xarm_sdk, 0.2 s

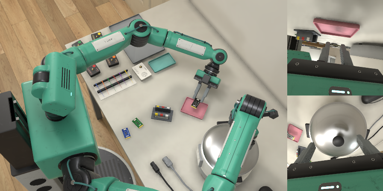R 653 -232 270, 0 0 -100, 0 -100 0, 110. L 644 70 63, -61 -54 -58, 66 -75 0, 27. Camera 183 -664 1473, 14 50 -85, 95 -31 -3
right.set_servo_cartesian([653.2, -232.0, 270.5, -180.0, 0.1, 0.0])
right.set_gripper_position(850)
left.set_servo_cartesian([643.8, 70.3, 62.8, -179.9, 54.7, 41.4])
left.set_gripper_position(209)

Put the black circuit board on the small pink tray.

right.set_servo_cartesian([653.5, -231.8, 270.3, -180.0, 0.1, 0.0])
left.set_servo_cartesian([643.7, 70.0, 58.8, -179.9, 54.6, 41.3])
left.set_gripper_position(171)
